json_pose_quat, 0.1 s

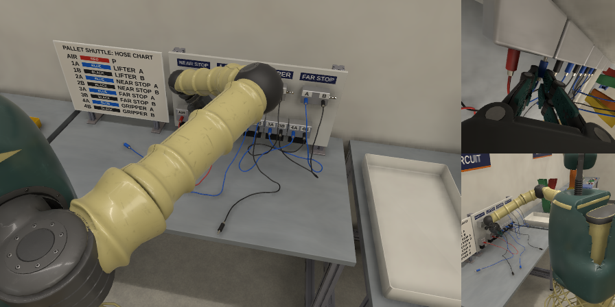R 827 69 909, 31 -53 -79, 34 -71 61, 12. Base. Camera 3 -553 1665, 63 43 -65, 59 -81 3
{"arm": {"position": [0.827, 0.069, 0.909], "rotation": [0.311, 0.921, 0.216, 0.096], "gripper": 0.012}, "base": [0.000, 0.000, 0.000]}

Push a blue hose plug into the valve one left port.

{"arm": {"position": [0.830, 0.070, 0.909], "rotation": [0.310, 0.920, 0.218, 0.097], "gripper": 0.000}}
